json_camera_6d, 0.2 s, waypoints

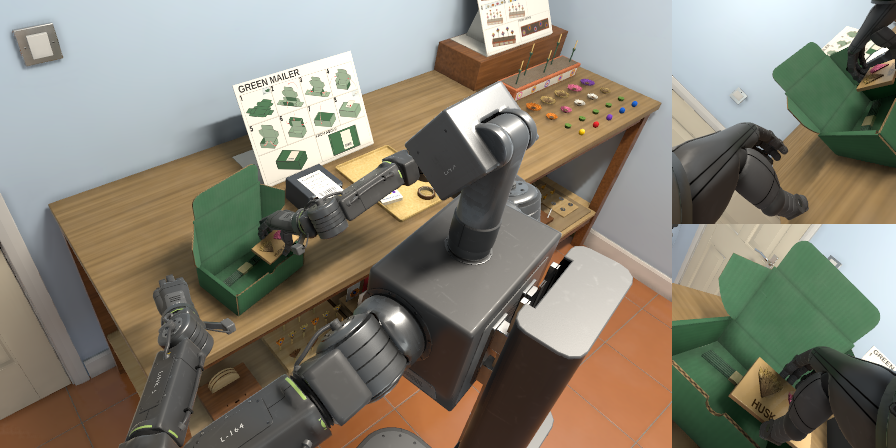R -146 44 1241, -27 61 75, -78 -59 20, 53, tips 11 5 104, 18 70 106, 4 71 105, -11 70 102, -23 67 92. L -312 159 1063, -25 33 91, 32 91 -24, 53, tips 12 -6 104, 18 -73 105, 3 -72 105, -10 -72 103, -23 -74 92. Base. Camera 1770, 5 -74 -67
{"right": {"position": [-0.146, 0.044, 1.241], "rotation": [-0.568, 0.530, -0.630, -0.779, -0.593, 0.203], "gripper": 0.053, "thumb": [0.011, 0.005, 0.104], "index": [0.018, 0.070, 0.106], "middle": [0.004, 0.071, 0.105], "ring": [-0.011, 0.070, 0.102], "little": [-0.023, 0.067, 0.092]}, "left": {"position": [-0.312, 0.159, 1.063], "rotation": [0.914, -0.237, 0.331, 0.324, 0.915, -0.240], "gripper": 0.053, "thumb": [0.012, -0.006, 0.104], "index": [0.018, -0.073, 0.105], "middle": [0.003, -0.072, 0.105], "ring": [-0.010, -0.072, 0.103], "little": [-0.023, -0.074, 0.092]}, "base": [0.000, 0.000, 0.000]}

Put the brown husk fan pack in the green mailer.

{"right": {"position": [-0.169, 0.096, 1.281], "rotation": [-0.613, 0.507, -0.606, -0.783, -0.491, 0.381], "gripper": 0.039, "thumb": [0.012, 0.021, 0.103], "index": [0.018, 0.061, 0.105], "middle": [0.003, 0.067, 0.105], "ring": [-0.011, 0.067, 0.101], "little": [-0.023, 0.067, 0.092]}, "left": {"position": [-0.311, 0.158, 1.063], "rotation": [0.914, -0.235, 0.331, 0.323, 0.915, -0.241], "gripper": 0.054, "thumb": [0.012, -0.006, 0.104], "index": [0.017, -0.073, 0.105], "middle": [0.003, -0.073, 0.105], "ring": [-0.010, -0.072, 0.103], "little": [-0.023, -0.074, 0.092]}, "base": [0.000, -0.001, 0.001]}
